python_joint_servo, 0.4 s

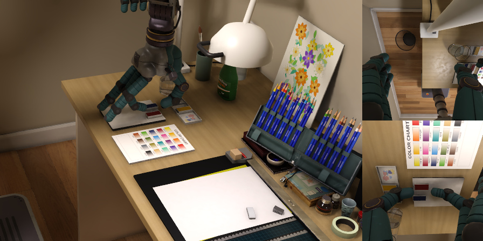R joints 11 71 16 91 -65 38 -126, 676 -87 40, -3 1 -100, -100 -1 3, 48, tips 0 -40 208, 37 164 206, 0 37 211, -37 159 211. L joints -3 57 -15 82 -12 41 94, 782 247 205, 0 0 -100, 0 -100 0, 202, tips 0 120 232, 37 -117 234, 0 -117 234, -37 -117 234. Torso joints 241. Camera -16 -1586 1030, 40 75 -53, 90 -43 7
right.servo_j([0.184, 1.235, 0.276, 1.592, -1.141, 0.670, -2.202])
right.gripper.move(0.048)
right.move_thumb(0.000, -0.040, 0.208)
right.move_index(0.037, 0.164, 0.206)
right.move_middle(0.000, 0.037, 0.211)
right.move_ring(-0.037, 0.159, 0.211)
left.servo_j([-0.059, 0.991, -0.256, 1.427, -0.206, 0.717, 1.644])
left.gripper.move(0.202)
left.move_thumb(0.000, 0.120, 0.232)
left.move_index(0.037, -0.117, 0.234)
left.move_middle(0.000, -0.117, 0.234)
left.move_ring(-0.037, -0.117, 0.234)
torso.move(0.241)

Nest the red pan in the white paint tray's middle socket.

right.servo_j([0.181, 1.266, 0.272, 1.558, -1.138, 0.678, -2.211])
right.move_index(0.037, 0.164, 0.207)
right.move_middle(0.000, 0.036, 0.211)
right.move_ring(-0.037, 0.165, 0.206)
